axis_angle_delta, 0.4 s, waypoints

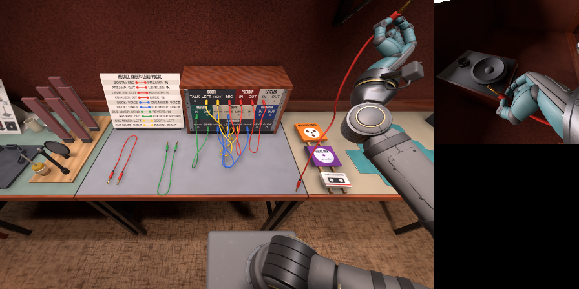R 421 -176 625, 72 25 65, 33 -95 0, 1, tips 15 29 90, 15 48 91, 5 37 52. Base. Head 0 49. Camera 17 158 710, 66 0 -75, 0 -100 0

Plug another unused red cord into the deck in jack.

position: 0.0 0.0 0.0; gripper: 0.0; thumb: 0.3 0.9 -0.4; index: 0.2 -1.0 -0.6; middle: 0.0 0.0 0.0
base: 0.0 0.0 0.0
